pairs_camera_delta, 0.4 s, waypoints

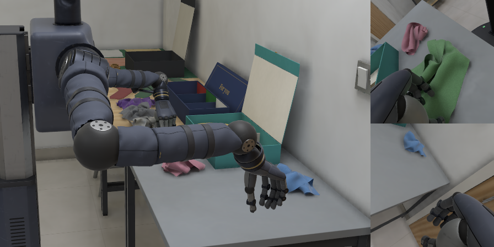R 174 191 1350, -3 95 31, 71 -20 68, 26, tips 15 26 124, 21 68 125, 4 67 125, -12 68 122, -28 69 109. L -94 46 2246, -2 96 30, -28 -29 91, 25, tips 15 -19 124, 15 -74 126, 6 -44 74, -10 -40 66, -21 -39 59. Base. Camera 1556, 2 -95 -31

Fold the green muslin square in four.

R: position x=+0 y=+0 z=+0 grip=+1 thumb thumb_x=+0 thumb_y=+0 thumb_z=+0 index index_x=+0 index_y=+1 index_z=+0 middle middle_x=+0 middle_y=-1 middle_z=+0 ring ring_x=+0 ring_y=+0 ring_z=+0 little little_x=+0 little_y=-1 little_z=+0 | L: position x=+0 y=+5 z=+2 rotation rx=+0.1 ry=+0.0 rz=+0.0 grip=+1 thumb thumb_x=+0 thumb_y=+0 thumb_z=+0 index index_x=+0 index_y=+0 index_z=+0 middle middle_x=+0 middle_y=+0 middle_z=+1 ring ring_x=+0 ring_y=+0 ring_z=+0 little little_x=+0 little_y=+0 little_z=+0 | base forward=+0 left=+0 turn_left=+0.0
